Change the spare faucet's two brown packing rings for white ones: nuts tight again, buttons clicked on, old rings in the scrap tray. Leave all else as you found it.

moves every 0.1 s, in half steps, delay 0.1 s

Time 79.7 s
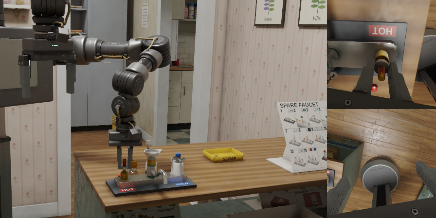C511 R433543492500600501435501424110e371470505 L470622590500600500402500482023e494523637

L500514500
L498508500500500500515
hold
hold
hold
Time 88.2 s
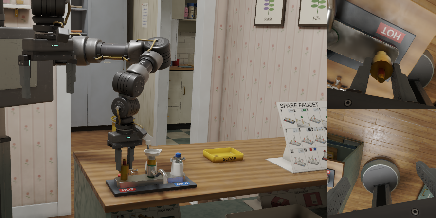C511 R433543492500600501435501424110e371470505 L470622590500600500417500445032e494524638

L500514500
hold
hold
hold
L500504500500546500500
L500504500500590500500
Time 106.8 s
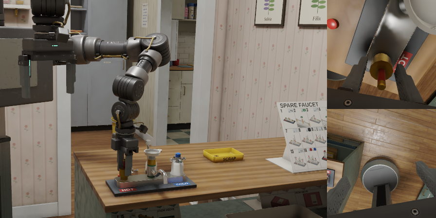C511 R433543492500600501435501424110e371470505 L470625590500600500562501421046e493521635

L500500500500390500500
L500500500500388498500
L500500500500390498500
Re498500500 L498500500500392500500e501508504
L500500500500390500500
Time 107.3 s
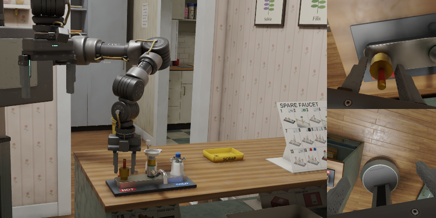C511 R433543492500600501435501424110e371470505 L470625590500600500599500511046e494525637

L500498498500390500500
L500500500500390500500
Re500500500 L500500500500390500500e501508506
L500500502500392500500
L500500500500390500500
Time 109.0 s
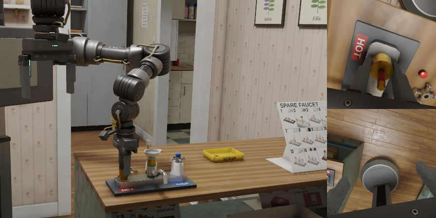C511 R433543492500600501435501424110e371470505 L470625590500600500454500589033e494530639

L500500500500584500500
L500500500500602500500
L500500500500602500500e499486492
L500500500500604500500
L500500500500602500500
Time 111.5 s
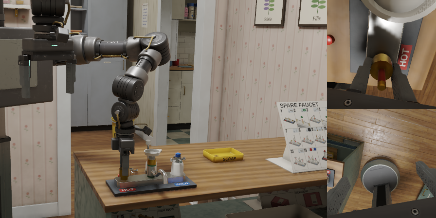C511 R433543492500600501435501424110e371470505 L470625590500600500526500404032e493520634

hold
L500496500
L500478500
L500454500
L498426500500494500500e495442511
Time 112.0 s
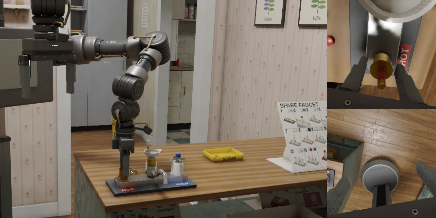C511 R433543492500600501435501424110e371470505 L470625590500600500525500403046e493519634

L499412506500490500514e495430521
L499426526500488500500
L499458553500486500500
L504494580500486500500
L515520599500486500500
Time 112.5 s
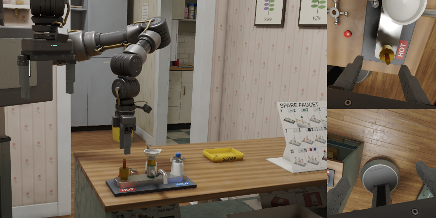C511 R433543491500600501435501424110e371470505 L470606596500600500533500406060e492506643

L526530606500488502500e509544616
L538532606502488502500e502548623
L551532598502488500500
L562532591500486498500
L564532574500486500500
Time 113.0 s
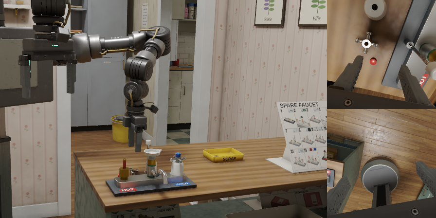C511 R433543492500600501435501424110e371470505 L478613622500600500544500410060e494515673

L562536561500486500500e483538569
L547538538502488500500e491534539
L529536521502488498500e498524512
L513522508
hold
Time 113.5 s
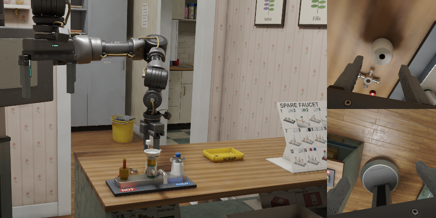C511 R433543492500600501435501424110e371470505 L491622636500600500554500416060e490523688

L500500500
hold
L500504500
L498522498
L498542498
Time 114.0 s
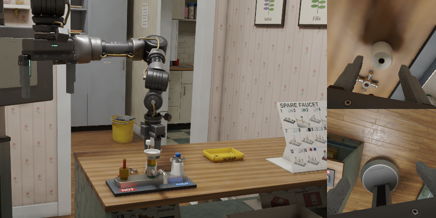C511 R433543492500600501435501424110e371469505 L492624636500600500555500417060e490524688

L500548498
L500542500
L498526500498500500500
hold
L500500500
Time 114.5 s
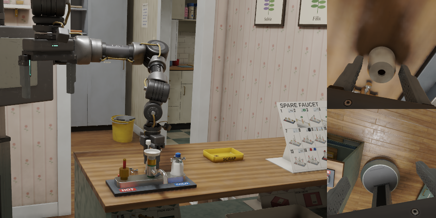C511 R433543492500600501435501424110e371469505 L492634636500600500555500417060e491529686

hold
L500500500500500500477
hold
hold
L500500500
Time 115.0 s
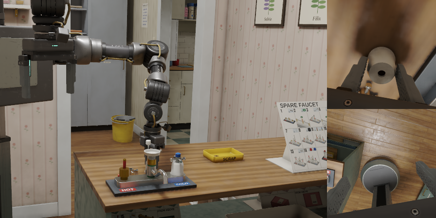C511 R433543492500600501435501424110e371469505 L492634636500600500555500417048e491529686

hold
L500500500500500500492
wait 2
L496478497500502500500
L491454493500504500500
L484428488500506500500
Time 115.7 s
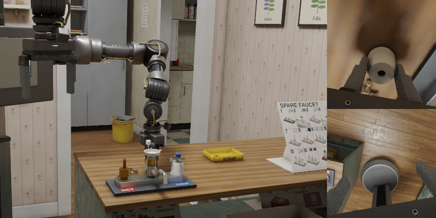C511 R433543492500600501435501424110e371469505 L491631636500600499554499416043e491528686

L473418481502508500500e501454494
L457426463502508500500
L441446445502506502500
L436456426500506502500
L438458413500508502500
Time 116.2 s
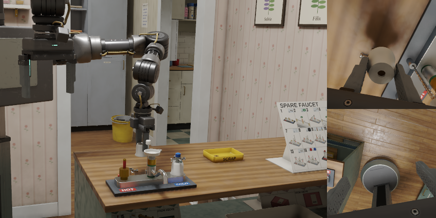C511 R433543492500600501435501424110e371469505 L481614626500600500549500413043e492519681

L447456404500508500500e512460386
L459458400500506500500e503458385
L473464397500506500500e496464390
L485474399500508500500
L494486418498508500500
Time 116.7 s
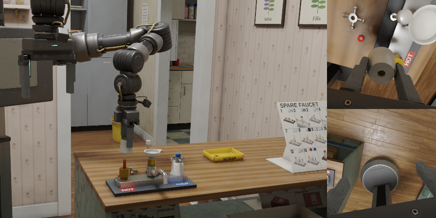C511 R433543492500600501435501424110e371470505 L470603601500600500544500410043e494510652

L501494441498506500500
L502500471
L501500492
hold
hold
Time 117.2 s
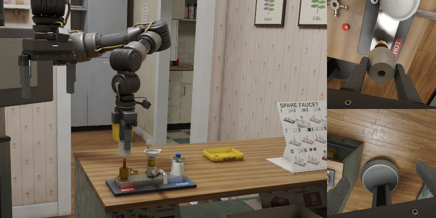C511 R433543492500600501435501424110e371470505 L470602590500600500541500409043e493508640

L500514500
L500532500
L500550500
L500556500
L500548502
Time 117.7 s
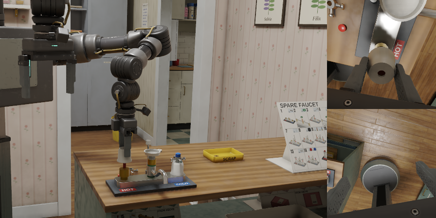C511 R433543492500600501435501424110e371470505 L470610590500600500540500409043e493513639

L500532500
L498520500
L498512500
L500512500
L502512500
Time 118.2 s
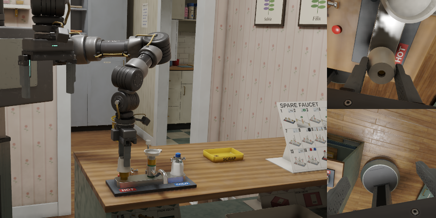C511 R433543492500600501435501424110e371470505 L470617590500600500540500409043e494519638

hold
hold
hold
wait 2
L498514500
L498526500
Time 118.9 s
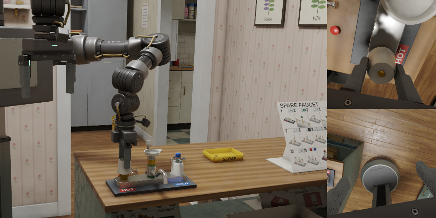C511 R433543492500600501435501424110e371470505 L470619590500600500541500409043e494521638

L500530500
L500524500
L500516500
L498508500500502500517
hold
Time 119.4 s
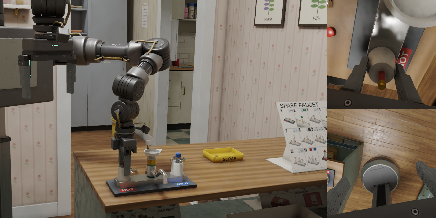C511 R433543492500600501435501424110e371470505 L470625590500600500540500409043e494525637

hold
hold
hold
hold
L500480500e500476500
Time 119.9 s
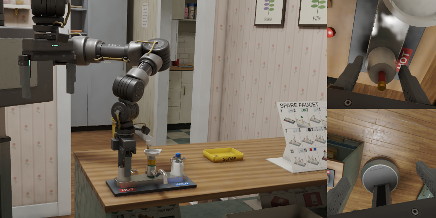C511 R433543492500600501435501424110e371470505 L470625590500600500540500408060e494526637

L500456500500498500500e501460506
L500428500500486500500
L501416504500476500488
L501422520500470500500
L501450540500470502500
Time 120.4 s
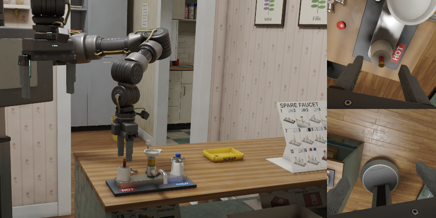C511 R433543491500600501435501424110e371470505 L470612590500600499548499412060e493516639

L504488566500468502500
L507520584500468500500
L508538594502470500500
L506542598502470500500
L506542596500470500500e496528593
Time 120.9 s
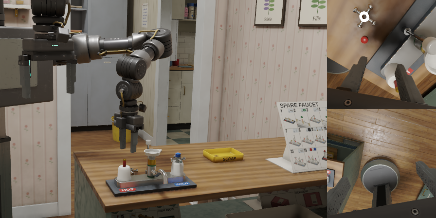C511 R433543492500600501435501424110e371470505 L472611610500600500573500431048e495516657

L505544590500470500500
L504552564500470500500
L501562540500470500500
L502558518500470500500
L501546508500472500500
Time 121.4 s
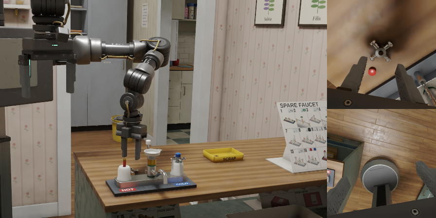C511 R433543492500600501435501424110e371470505 L472625628500600500589500454048e494525676

L499524504500482500500
hold
hold
hold
L500518500
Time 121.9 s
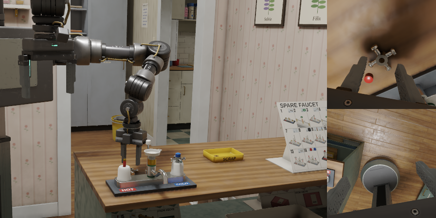C511 R433543492500600501435501424110e371470505 L472630629500600500593500464048e494529677

L500536500
L500542500
L500534500
L498520498
L500508500
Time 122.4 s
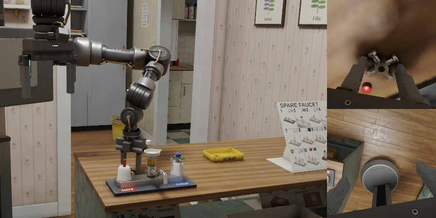C511 R433543492500600501435501424110e371470505 L472637629500600500593500463048e494534675

hold
L500500500
hold
L498500500500500500477
hold
L500500500
hold
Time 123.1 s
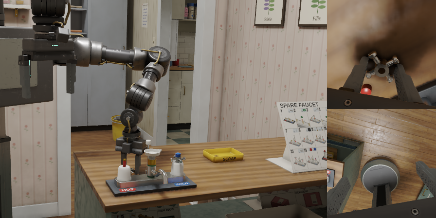C511 R433543492500600501435501424110e371470505 L472638629500600500593500463037e493535675

hold
hold
L500500500500500500492
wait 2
L495480495
L488458487e504470483
L476438467
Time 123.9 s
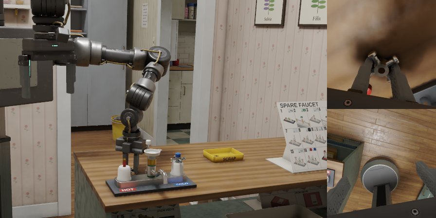C511 R433543492500600501435501424110e371470505 L472637628500600500593500463030e494534675

L465428446
L465422430
L470422421
L483422417
L496426418e493436426
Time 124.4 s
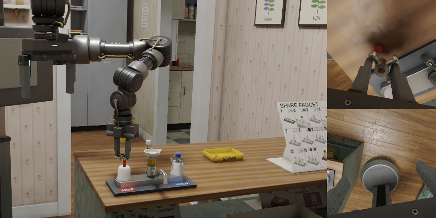C511 R433543491500600501435501424110e371470505 L465618614500600500593500464030e496522658

L512444418e490448435
L524462418
L528476432
L524486453
L515494476
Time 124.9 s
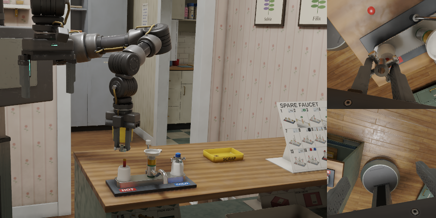C511 R433543492500600501435501424110e371470505 L468605593500600500593500464030e493511642

hold
hold
hold
L500512500
L500524500
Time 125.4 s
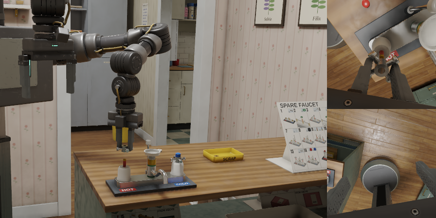C511 R433543492500600501435501424110e371470505 L470604590500600500593500463030e493511640

L500528502
L500524502
L500518502
L500514500
L498512500
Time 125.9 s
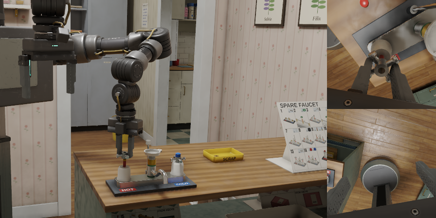C511 R433543492500600501435501424110e371470505 L470610590500600500593500463030e493515640

L498510500
L500506500
hold
hold
hold
